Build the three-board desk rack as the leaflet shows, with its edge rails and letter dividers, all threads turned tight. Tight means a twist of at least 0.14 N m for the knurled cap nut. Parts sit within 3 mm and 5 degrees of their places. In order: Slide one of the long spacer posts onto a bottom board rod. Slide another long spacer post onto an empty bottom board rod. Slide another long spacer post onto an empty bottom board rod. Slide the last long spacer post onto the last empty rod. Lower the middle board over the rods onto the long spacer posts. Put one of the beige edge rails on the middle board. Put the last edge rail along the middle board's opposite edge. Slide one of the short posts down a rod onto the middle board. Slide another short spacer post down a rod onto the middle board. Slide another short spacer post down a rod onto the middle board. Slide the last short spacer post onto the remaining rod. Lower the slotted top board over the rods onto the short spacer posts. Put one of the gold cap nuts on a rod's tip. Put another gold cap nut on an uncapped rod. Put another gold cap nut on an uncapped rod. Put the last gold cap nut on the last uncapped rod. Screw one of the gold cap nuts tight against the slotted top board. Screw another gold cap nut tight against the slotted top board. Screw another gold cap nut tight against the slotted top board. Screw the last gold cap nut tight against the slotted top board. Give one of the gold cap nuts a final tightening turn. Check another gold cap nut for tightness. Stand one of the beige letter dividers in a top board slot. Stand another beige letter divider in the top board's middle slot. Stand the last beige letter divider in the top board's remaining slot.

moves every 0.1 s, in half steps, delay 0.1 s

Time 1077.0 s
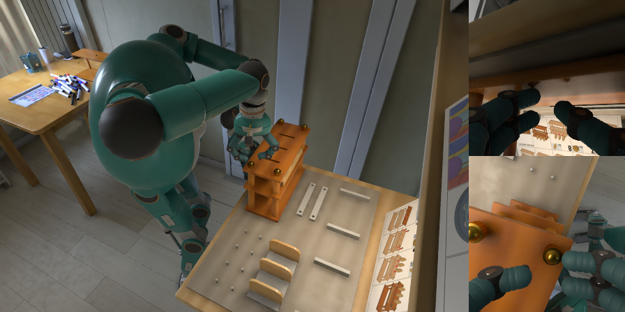C542 R505631396500600500400500491023t500479630i512520631m488519630e457564340 L516676417544561434583500555012t500515645i512486647m488486647e512633526

R525492486499386498500e506504500
R528494483499384498500e509504501
R531498481499384498500
R534502478499384498500
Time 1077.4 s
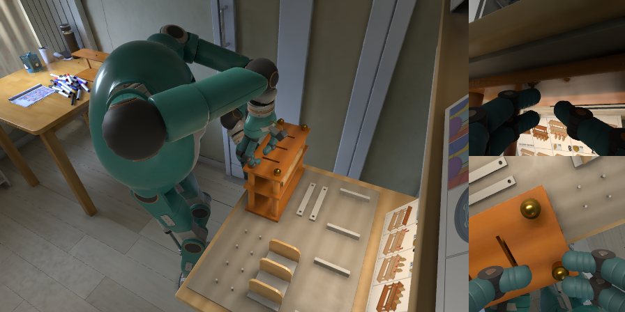C542 R511629393500600500441500419023t500479630i512520631m488519630e459565340 L516676417544561434583500555012t500515645i512486647m488486647e513633526

R534506476499386498500 Li500496502
R530512478499384496500
R526516484499384496500e509506501
R515520490499386498500e507504502
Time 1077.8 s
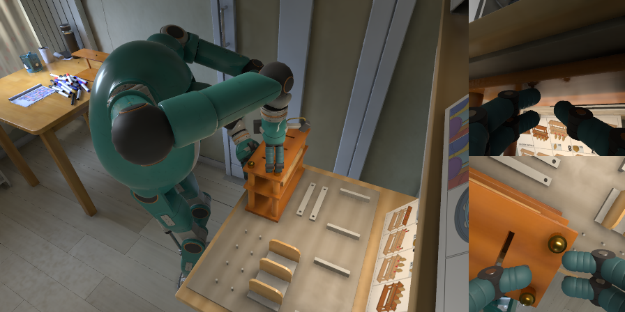C542 R517631389500600500521500402023t500479630i512520631m488519630e461567340 L516676417544561434583500555012t500515645i512486647m488486647e513633526

R506524493499386498500
R502528495499384498500 Li500496501
R502524495499386498500
R502518495499386498500e500510496
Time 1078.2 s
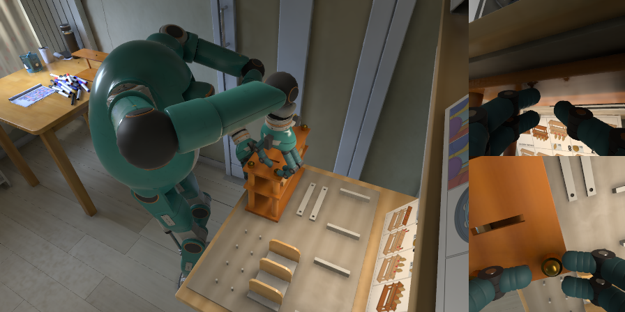C542 R519636388500600500587501452023t500479630i512520631m488519630e462570339 L516676417544561434583500555012t500515645i512486647m488486647e512633526

R500514496499386498500e499504498
R501512497499386498500e502504499
R501512497499392498500
R500508500499432498500
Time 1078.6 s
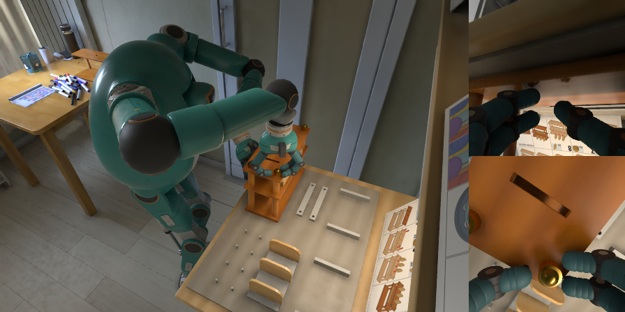C542 R519639387500600500595500532023t500479630i512520631m488519630e462571338 L516676417544561434583500555012t500515645i512486646m488486647e513633526

hold
R500504500500496500500
R501504497t500499501
hold
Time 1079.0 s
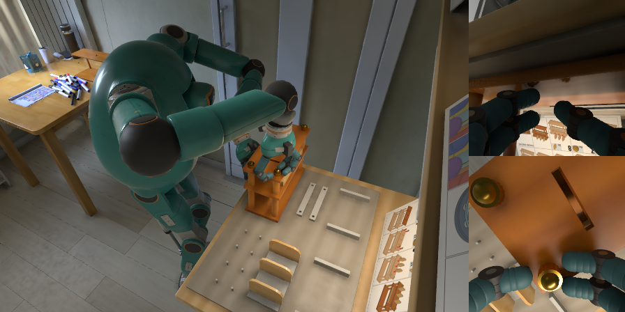C542 R519639387500600500586500551022t500480629i512520630m488519630e462571338 L516676417544561434583500555012t500515645i512486646m488486647e513633526

Rt500503501i500496501m500496501
R501500497500502500500t500504500i500495500 Li500497502
R501496497500506500500m500495500
R499496498500508500500t500504500i500495500m500501500
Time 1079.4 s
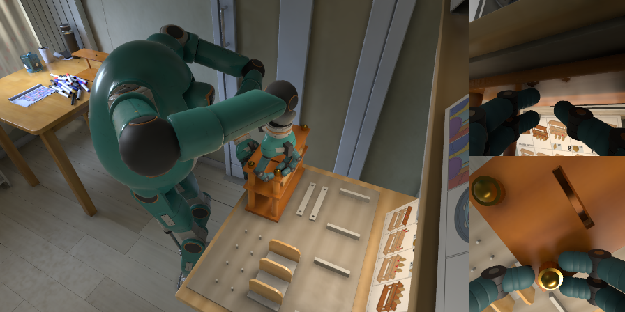C542 R519639387500600500587500550016t500483629i512516631m488516631e462571338 L516676417544561434583500555012t500515645i512486646m488486647e513633526

R500498500500510500500
R500500500500516500500t500499499i500499499m500498499
R500500500501528502500t500502497i500496497m500494498
R500500500501562502500t500503497i500496497m500493497
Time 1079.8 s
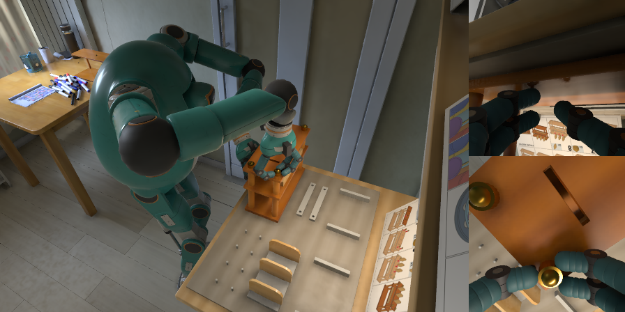C542 R519639387500600500592500538013t500484628i512514631m488515630e462571338 L516676417544561434583500555012t500515645i512486647m488486647e513633526

R500500500501598502500m500496499e499492503
R498500501501614502500m500496498
R498500501501618502500t500503499i500496498m500495498
R501500502501620502500
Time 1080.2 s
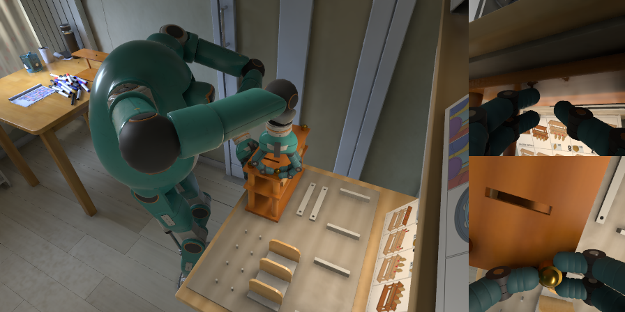C542 R519639387500600500593500463011t500486627i512513630m488513630e462570339 L516676417544561434583500555012t500515645i512486647m488486647e512633526

R501500502501620502500t500506498i500493497m500493497e498492501
R501500502503620501500
R501500502503620501500
R502500499501618502500t500504498i500495498m500494498e501492504
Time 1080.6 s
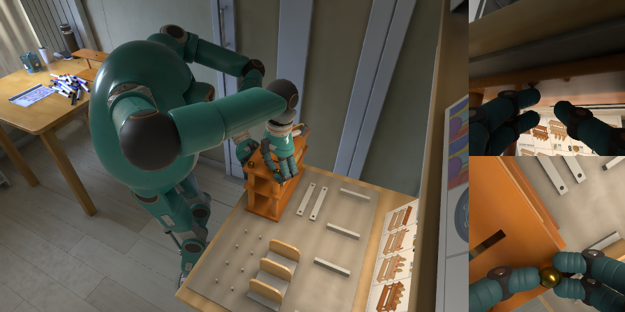C542 R519639388500600500530501405009t500487628i512512630m488512630e462570339 L516676417543561434583500555012t500515645i512486647m488486647e513633526

R502500499501618502500m500495498
R503500501500618500500t500503499i500496499m500496499
R502500499500620500500t500502499i500497499m500497499e500490504
R502500499501618502500
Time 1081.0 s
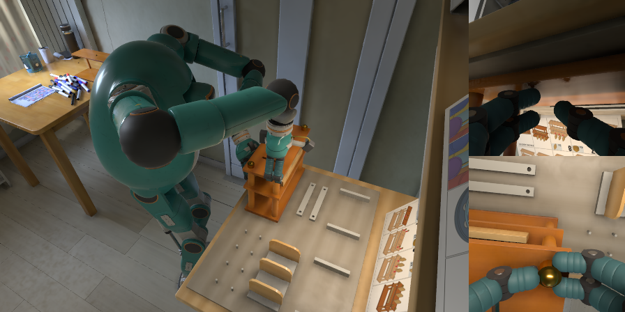C542 R520639388500600500446500416009t500486628i512513631m488512630e463568340 L516676417544561434583500555012t500515645i512486647m488486647e513633526

R502500499501618502500t500502500i500498499m500498499
R502500499501620502500t500501500
R501500497501618502500m500499499e499492503
R501500497503618501500i500499499
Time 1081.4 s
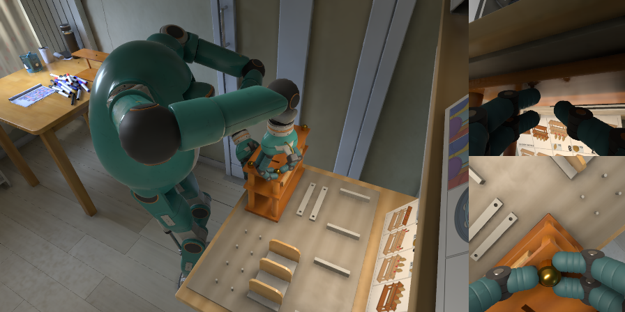C542 R520639387500600500401500488010t500485629i512513631m488512631e463566341 L516676417543561434583500555012t500515645i512486647m488486647e513633526

R501500497503618501500
R501500497501618502500e499492503
R501500497501620502500
R499500498501620502500
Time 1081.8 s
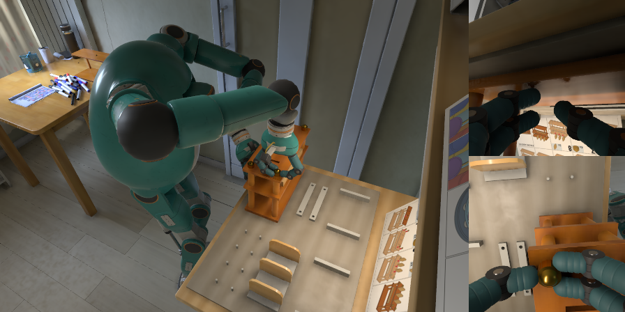C542 R520639387500600500427500569010t500485629i512513631m488512631e462565341 L516676417544561434583500555012t500515645i512486647m488486647e513633526

R499500498501618502500t500502499i500498499e496492501 Li500496501
R499500498501620502500
R499500498501620502500
R497500499503620501500m500497498e497490503 Li500497501
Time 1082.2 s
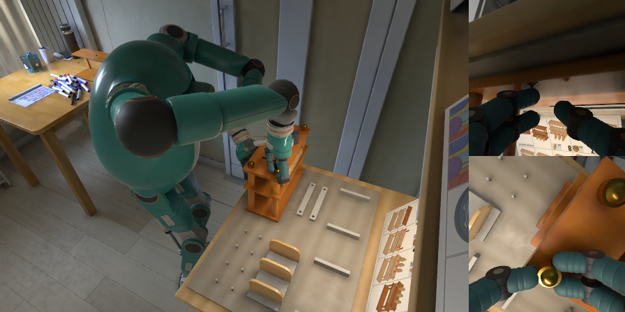C542 R520639387500600500506500600010t500485628i512513631m488513631e462564341 L516676417544561434583500555012t500515645i512485646m488486647e512633526

R497500499503612501500
R500500500501570502500
R500500500500528500500
hold
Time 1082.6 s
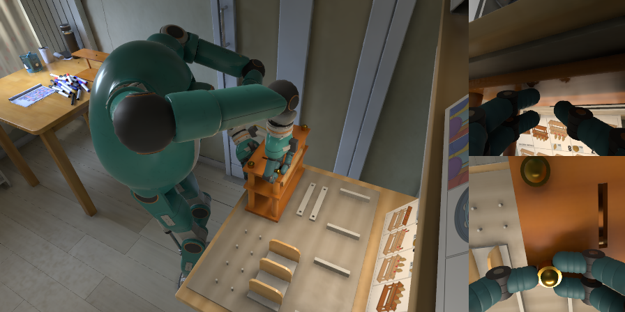C542 R519639387500600500556500583010t500485628i512513631m488512630e461563342 L516676417544561434583500555012t500515645i512486646m488486647e513633526

Rt500501500i500499500m500498499 Li500497502
R499500498500498500500
R499500498500492500500m500499500
R500500500500482500500t500499500i500501500m500501500
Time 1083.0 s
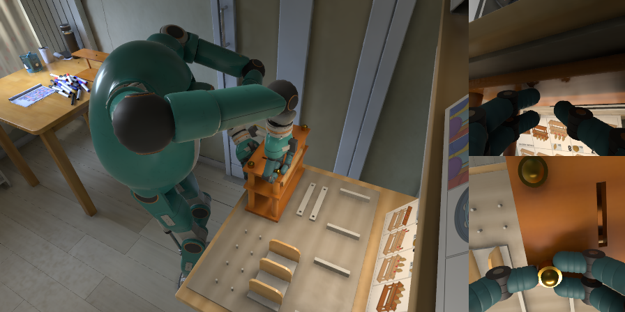C542 R519639387500600500555500584010t500485629i512513631m488513631e461563342 L516676417544561434583500555012t500515645i512486647m488486647e513633526

R502500499500446500500t500498500i500502500m500502500
R502500499500408500500t500496500i500503500m500504500
R501500497499390498500t500495500i500504499m500505499 Li500497502
R504500499499388498500i500505499m500506499e499502498
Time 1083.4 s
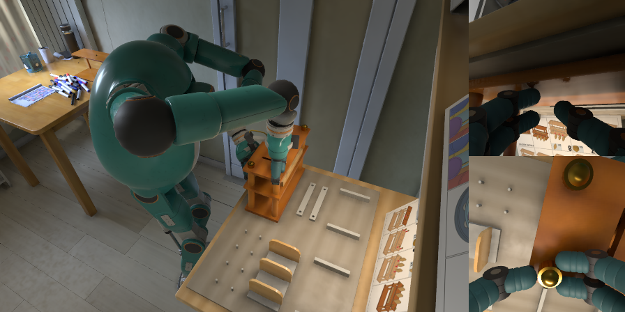C542 R519638387500600500500500600017t500482629i512516631m488516631e461565341 L516676417544561434583500555012t500515645i512486647m488486647e513633526

R502500499497388499500m500504500
R503500501497388499500i500502500
R503504501499386498500t500500501
R503500501499386498500t500500501e501506497 Li500497501
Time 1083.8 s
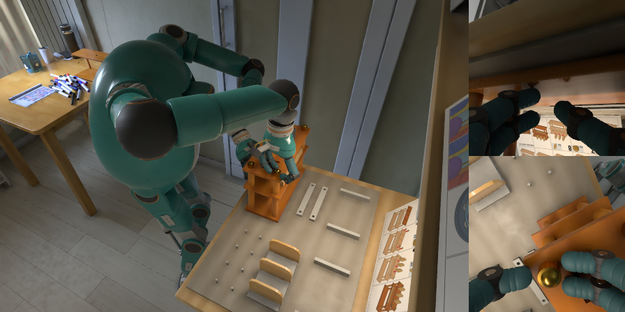C542 R520639387500600500426500567023t500479629i512520630m488520631e462566341 L516676417544561434583500555012t500515645i512486647m488486647e512633526

R501500502499388498500
R501500502499388498500
R501500502499386498500e502504499
R501500502499388498500
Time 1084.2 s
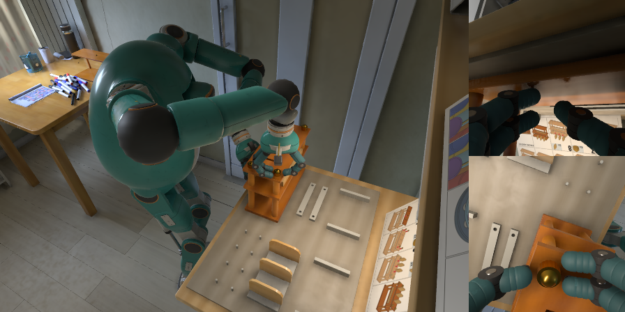C542 R520639387500600500400500491023t500479630i512520630m488520631e462567340 L516676417544561434583500555012t500515645i512486647m488486647e513633526

R501500502499386498500
R500500500497388499500e502504499
R498500501497388499500
R498500501499386498500
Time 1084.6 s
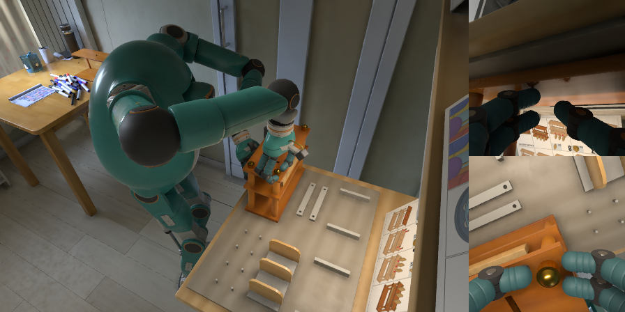C542 R520638388500600500440500420023t500479630i512520630m488520631e463568340 L516676417544561434583500555012t500515645i512486647m488486647e512633526

R497502499499386498500e500502500
R499500498499388498500
R500500500499388498500
R497500499499388498500
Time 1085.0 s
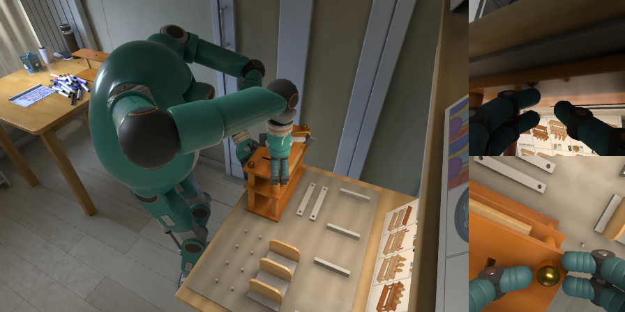C542 R519638388500600500519500402023t500479630i512520630m488520631e462569339 L516676417544561434583500555012t500515645i512486647m488486647e513633526

R497502499498386501500e499502498
R499500498498386501500
R499500498499388498500
R499502496499388498500
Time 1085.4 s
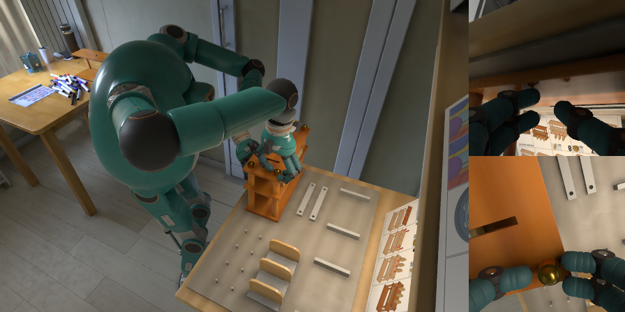C542 R519638387500600500585500448023t500479630i512520630m488520631e462570339 L516676417544561434583500555012t500515645i512486647m488486647e513633526

R500500496499386498500e497500499
R501500497499386498500
R502500499500388500500
R501500497498394501500
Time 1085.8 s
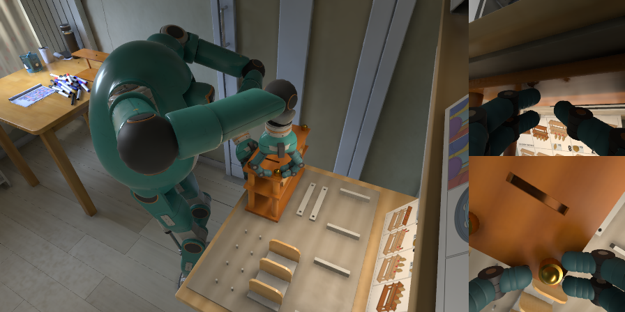C542 R519638387500600500596500528023t500479630i512520630m488520631e462571338 L516676417544561434583500555012t500515645i512486647m488486647e513633526

R501500497499432498500
R500502500500476500500
R500502500500496500500
hold
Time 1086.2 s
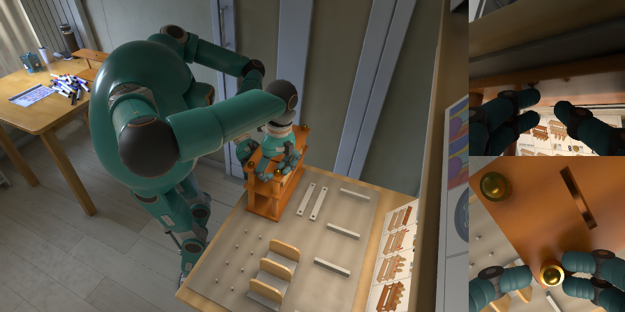C542 R519639387500600500583500556023t500479630i512520630m488520631e462572338 L516676417544561434583500555012t500515645i512486647m488486647e513633526

R502500499
Rt500504500i500496500m500496500
R502500499500502500500t500505500i500495500m500495500
R500500500500504500500i500495500m500495500
R500502500500508500500t500503500i500495500m500495500
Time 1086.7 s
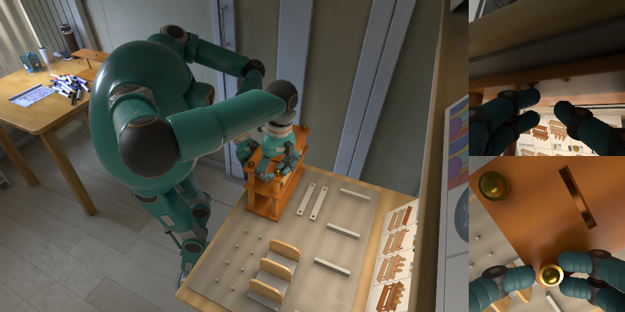C542 R519638387500600500584500555015t500484630i512516631m488516631e462572338 L516676417544561434583500555012t500515645i512486647m488486647e513633526

R500502500500510500500t500499500i500499500m500499500
R500502500501514502500t500502498i500497498m500498498
R500500500501526502500t500505496i500495497m500496497
R500500500501564502500t500504497i500496498e499492503
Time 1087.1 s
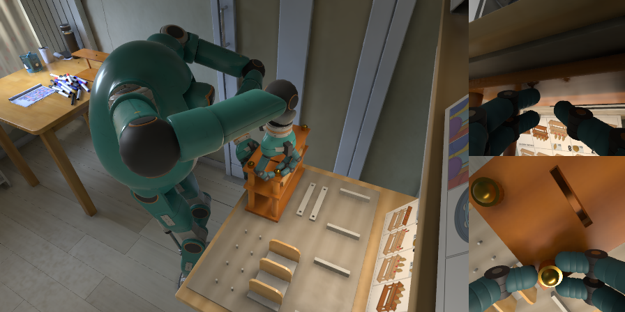C542 R519639387500600500590500544012t500485628i512514630m488514630e462572338 L516676417544561434583500555012t500515645i512486647m488486647e513633526

R500500500500600500500i500496498
R498500501500616500500t500503498i500496498
R498500501501618502500i500495497m500496498
R501500502503620501500t500504497e502490506
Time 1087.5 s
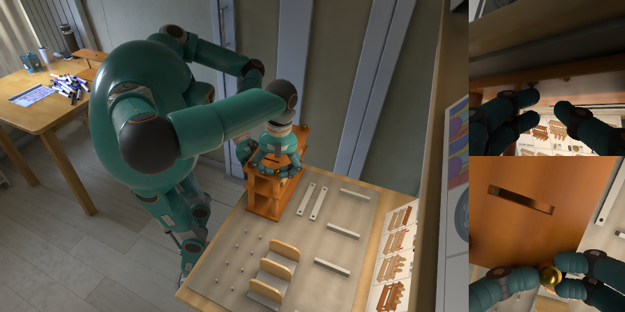C542 R519639387500600500594500467011t500486628i512514630m488513629e462571339 L516676417544561434583500555012t500515645i512486647m488486647e512633526

R501500502503622501500t500507497i500492497m500493498
R501500502501620502500i500493497m500494498
R501500502501620502500t500506497
R501500502503622501500t500506497i500494497m500495498e501494504
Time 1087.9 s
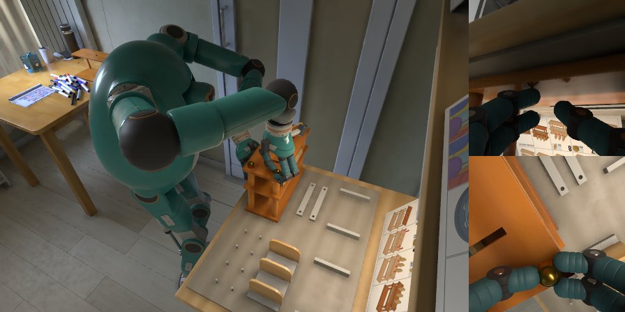C542 R519639388500600499534499406010t500486628i512514630m488513630e463569339 L516676417544561434583500555012t500515645i512486647m488486647e513633526

R503500501503622501500t500505497
R503500501503620501500t500504498m500496499
R503500501501620502500i500495498e501492504
R502500499501620502500
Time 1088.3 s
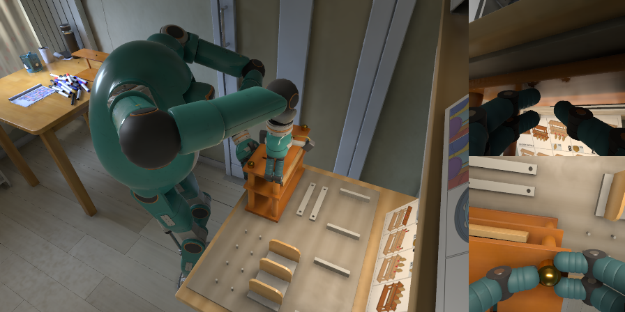C542 R520639388500600500449500414010t500486629i512514630m488513630e463568340 L516676417544561434583500555012t500515645i512486646m488486647e513633526

R504500499503620501500t500504498
R504502499503620501500m500497499e499492503
R504500499501620502500t500503498i500496498
R501500497501622502500 Li500497502
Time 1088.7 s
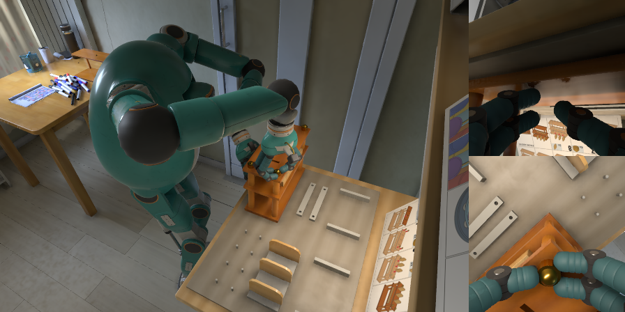C542 R520639387500600500401500486010t500486629i512514630m488513630e463566341 L516676417544561434583500555012t500515645i512486646m488486647e513633526

R501500497501620502500
R501500497501620502500e497488503
R501500497501620502500t500503499
R501500497500620500500
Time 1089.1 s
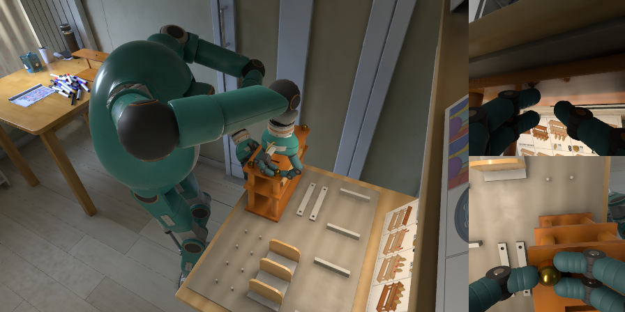C542 R520639387500600500427500568011t500485629i512514630m488513630e462565341 L516676417544561434583500555012t500515645i512486647m488486647e513633526

R499500498501620502500
R499500498501620502500e496492501
R499500498501620502500i500497498
R499500498501620502500m500498499 Li500497501
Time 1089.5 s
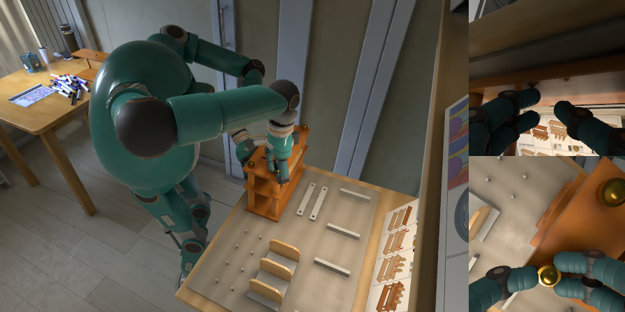C542 R520638387500600500506500600011t500485629i512514631m488513631e462564341 L516676417544561434583500555012t500515645i512486647m488486647e513633526

R497502499501612502500e496492501
R499502498500572500500t500502499
R499500498500526500500
Ri500497499
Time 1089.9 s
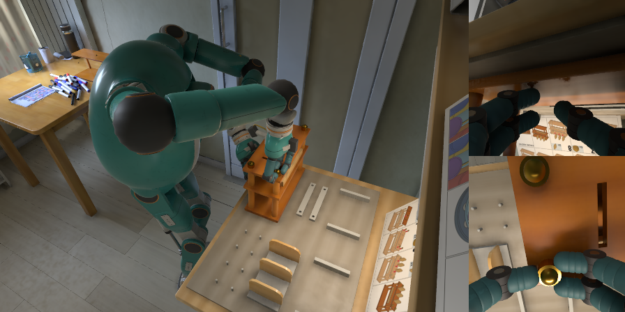C542 R519639387500600500556500583011t500486629i512514630m488513630e461563342 L516676417544561434583500555012t500515645i512486647m488486647e512633526

Rt500501499i500498499m500498499
Rm500499499
R500500500500494500500t500501500i500499500m500499500
R500500500500482500500t500499500i500501500m500501500
R501500497500446500500t500498500i500502500m500502500
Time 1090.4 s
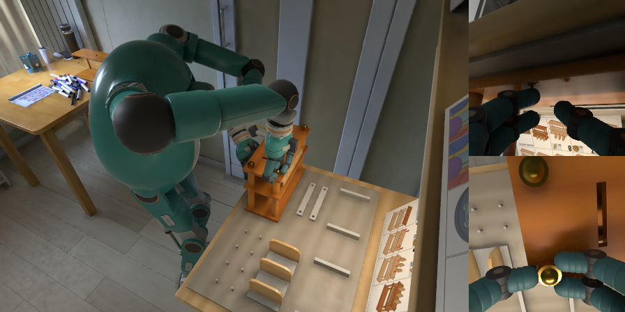C542 R519638387500600500553500585011t500485629i512514631m488513631e461563342 L516676417544561434583500555012t500515645i512486647m488486647e512633526

R501500497499410498500t500496500i500504500m500504500
R502500499499392498500t500495500i500504500m500505500e501506497
R502500499499388498500
R503500501499386498500m500503500
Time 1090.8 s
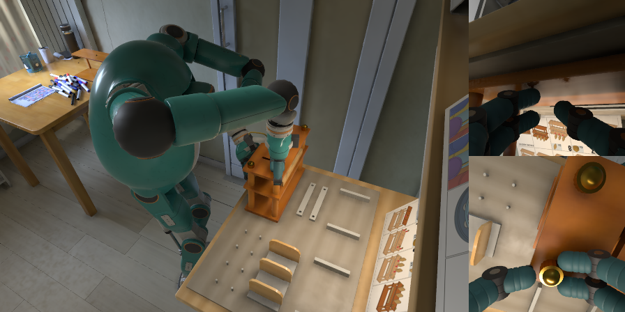C542 R519639386500600500491500600020t500481629i512518631m488517631e461565341 L516676417544561434583500555012t500515645i512486646m488486647e513633526

R503500501499388498500e503500501
R503502501497388499500
R503500501497388499500
R501500502499388498500
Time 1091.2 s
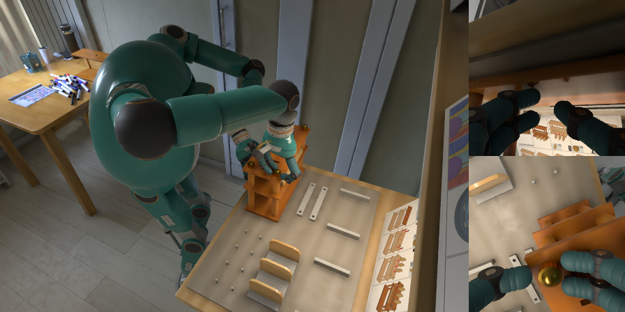C542 R520638387500600500420500560023t500480629i512519631m488519631e462566341 L516676417544561434583500555012t500515645i512486647m488486647e513633526

R501500502499386498500
R501502502499386498500e502504499
R501500502499388498500
R501498502499388498500
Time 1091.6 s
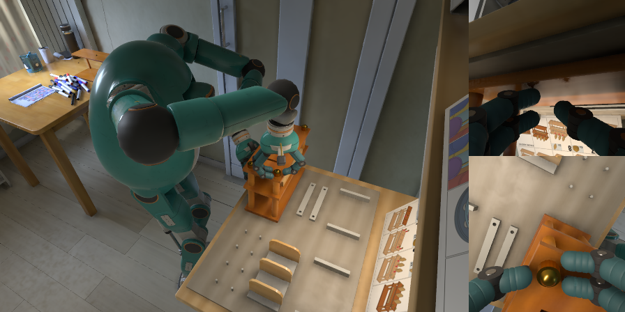C542 R520639387500600500402500481023t500480629i512519631m488519631e462567340 L516676417544561434583500555012t500515645i512486647m488486647e513633526

R498502501497388499500e502504499
R498502501497386499500
R500500500499386498500
R500502500500386500500e499504496
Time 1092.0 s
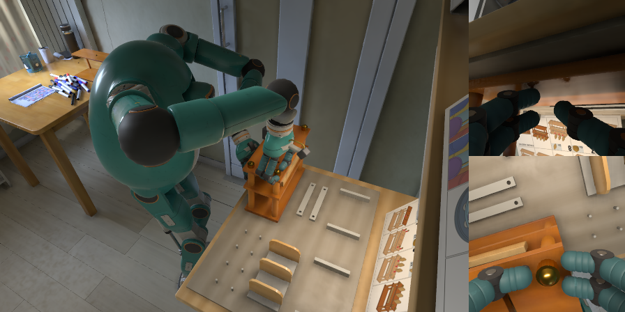C542 R520638388500600500448500415023t500480629i512519631m488519631e462568340 L516676417544561434583500555012t500515645i512486647m488486647e512633526

R497500499499386498500
R498500501499388498500
R497500499499388498500
R499500498497388499500e500500500
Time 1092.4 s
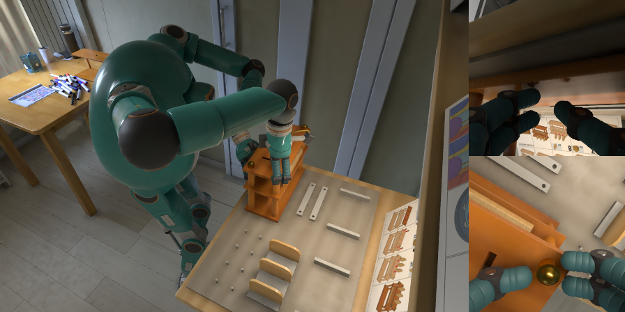C542 R519638388500600500529500404023t500480629i512519631m488519631e462570339 L516676417544561434583500555012t500515645i512486647m488486647e513633526

R499500498497388499500
R499500498499386498500
R499502496500386500500
R500500496500388500500e500500500
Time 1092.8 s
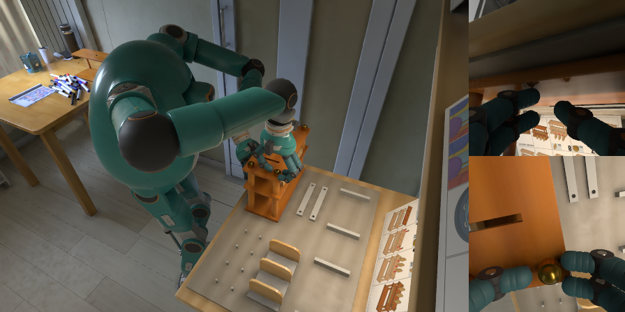C542 R519639387500600500590500457023t500480629i512519631m488519631e462571338 L516676417544561434583500555012t500515645i512486647m488486647e512633526

R501500497499388498500
R502500499499388498500
R501500497499394498500
R501502497498432501500
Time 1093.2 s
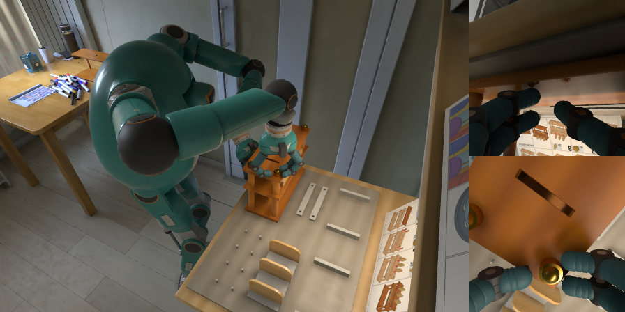C542 R519638387500600500593500537023t500480629i512519631m488519631e462571338 L516676417544561434583500555012t500515645i512486647m488486647e513633526

hold
R500500500500496500500
hold
hold
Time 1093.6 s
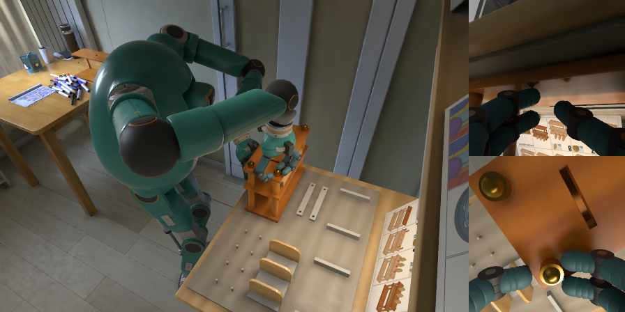C542 R519638387500600500583500555023t500480629i512519631m488519631e462572338 L516676417544561434583500555012t500515645i512486647m488486647e513633526

R503502501500502500500t500505501i500495500m500496500
R503502501500506500500t500506501m500495500
R502502499500508500500i500494500m500495500
R500500500500510500500t500500499i500499499m500499499
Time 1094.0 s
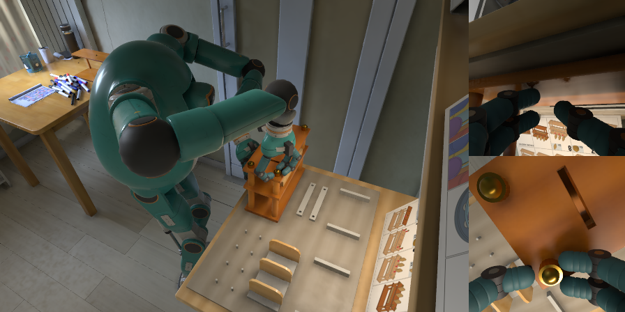C542 R519639387500600500585500553015t500484630i512516631m488516631e462572338 L516676417544561434583500555012t500515645i512486647m488486647e513633526

R500500500500514500500t500502497i500497497m500498498
R500500500500526500500t500504497i500495497m500497498 Li500498502
R500500500501562502500e498494501
R500500500501598502500t500505498i500494498m500496499
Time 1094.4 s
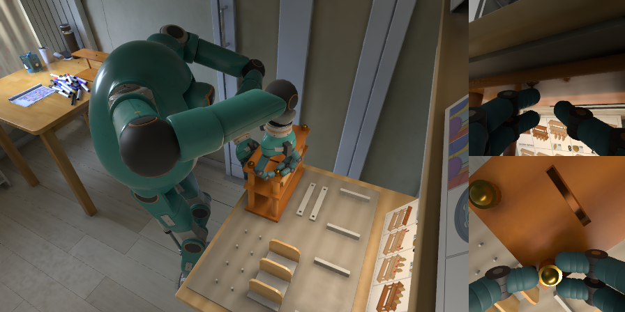C542 R519639387500600500593500538011t500486628i512514630m488514629e462571338 L516676417544561434583500555012t500515645i512486647m488486647e513633526

R500500500501616502500i500494497m500495498
R500500500501620502500t500505497i500493497e498494501
R500500500503622501500t500507497i500492497m500494498 Li500498501
R500500500503620501500e500490504
